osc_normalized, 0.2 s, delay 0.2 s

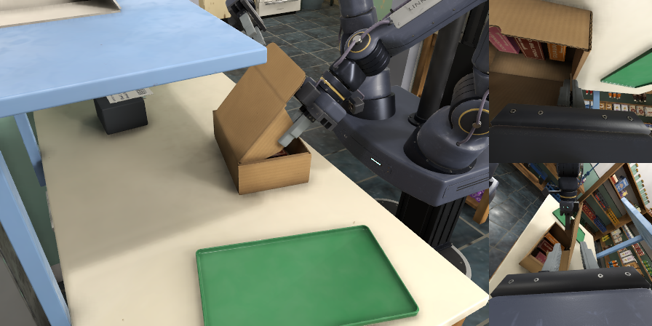R 428 -148 228, 14 95 -29, 63 14 76, 34. L 487 115 113, 70 -9 -71, 8 100 -5, 2. Base. Camera 830 719 542, -32 -75 -58, -92 40 -1

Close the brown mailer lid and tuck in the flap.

[0.003, 0.011, -0.006, 0.044, 0.013, 0.008, 0.38, 0.000, 0.000, 0.000, 0.000, 0.000, 0.000, 0.99, 0.000, 0.000, 0.000]
